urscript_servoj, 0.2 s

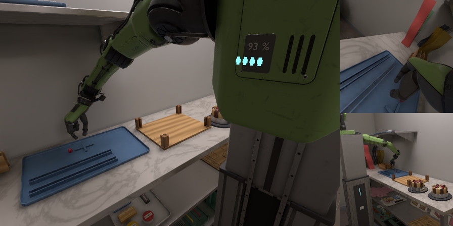R joints -53 72 34 58 69, 127 -710 942, 0 0 -100, 100 6 0, 11, tips 15 28 125, 16 66 126, 6 44 74, -10 40 66. Torso joints 834. Base. Camera 344 49 1323, -67 -63 -39, -68 74 -3
servoj([-0.9324, 1.2578, 0.5989, 1.0095, 1.2113])
rq_move(225)
set_thumb([0.015, 0.028, 0.125])
set_index([0.016, 0.066, 0.126])
set_middle([0.006, 0.044, 0.074])
set_ring([-0.010, 0.040, 0.066])
set_torso([0.834])
set_base([0.000, 0.000, 0.0000])

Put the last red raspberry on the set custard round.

servoj([-0.9333, 1.2578, 0.6005, 1.0070, 1.2112])
rq_move(226)
set_index([0.015, 0.065, 0.126])
set_middle([0.006, 0.043, 0.074])
set_base([0.000, 0.000, 0.0009])
